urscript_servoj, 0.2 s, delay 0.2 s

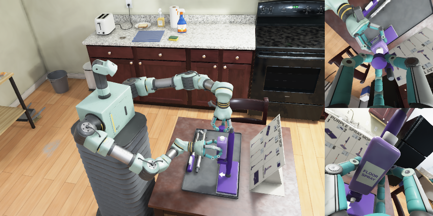R joints 59 -4 -96 77 -9 -85 -145, 632 164 1013, 97 24 1, 24 -97 2, 39, tips 0 -50 146, 8 14 140, -10 13 141. L joints 101 21 -84 57 -134 130 85, 626 182 1159, 0 0 -100, -9 100 0, 28, tips 0 23 145, 19 -12 145, -17 -11 144. Torso joints 438. Base. Camera 941 -944 2166, -41 69 -59, 89 46 -8
servoj([1.0356, -0.0671, -1.6815, 1.3500, -0.1551, -1.4921, -2.5376]) # right
rq_move(185) # right
set_thumb([0.000, -0.050, 0.146]) # right
set_index([0.008, 0.014, 0.140]) # right
set_middle([-0.010, 0.013, 0.141]) # right
servoj([1.7564, 0.3643, -1.4627, 0.9937, -2.3426, 2.2711, 1.4810]) # left
rq_move(205) # left
set_thumb([0.000, 0.023, 0.145]) # left
set_index([0.019, -0.012, 0.145]) # left
set_middle([-0.017, -0.011, 0.144]) # left
set_torso([0.438])
set_base([0.000, 0.000, 0.0000])

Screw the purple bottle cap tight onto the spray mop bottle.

servoj([0.9989, -0.0920, -1.7122, 1.2549, -0.2101, -1.4595, -2.4819]) # right
rq_move(212) # right
set_thumb([0.000, 0.009, 0.117]) # right
set_index([0.001, -0.018, 0.125]) # right
set_middle([-0.001, -0.018, 0.125]) # right
servoj([1.7554, 0.3611, -1.4641, 0.9831, -2.3421, 2.2693, 1.4746]) # left
rq_move(200) # left
set_thumb([0.000, -0.016, 0.117]) # left
set_index([-0.022, 0.018, 0.101]) # left
set_middle([0.023, 0.014, 0.105]) # left
